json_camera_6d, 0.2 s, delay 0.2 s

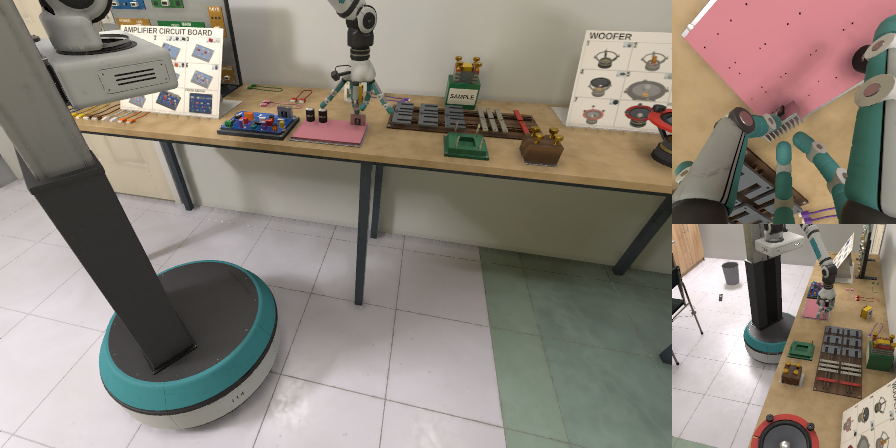R 73 -384 1091, 1 78 63, 24 -61 75, 21, tips 0 -19 147, 111 -36 131, 11 15 146, -11 15 146, -109 -35 132. Base. Camera 1239, -1 -78 -63
{"arm": {"position": [0.073, -0.384, 1.091], "rotation": [-0.972, -0.143, 0.188, 0.236, -0.614, 0.753], "gripper": 0.021, "thumb": [0.000, -0.019, 0.147], "index": [0.111, -0.036, 0.131], "middle": [0.011, 0.015, 0.146], "ring": [-0.011, 0.015, 0.146], "little": [-0.109, -0.035, 0.132]}, "base": [0.000, 0.000, 0.000]}

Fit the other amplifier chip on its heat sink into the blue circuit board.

{"arm": {"position": [0.075, -0.371, 1.101], "rotation": [-0.972, -0.143, 0.188, 0.236, -0.614, 0.753], "gripper": 0.017, "thumb": [0.000, -0.015, 0.147], "index": [0.113, -0.036, 0.129], "middle": [0.009, 0.012, 0.146], "ring": [-0.009, 0.013, 0.146], "little": [-0.113, -0.036, 0.129]}, "base": [0.000, 0.000, 0.000]}
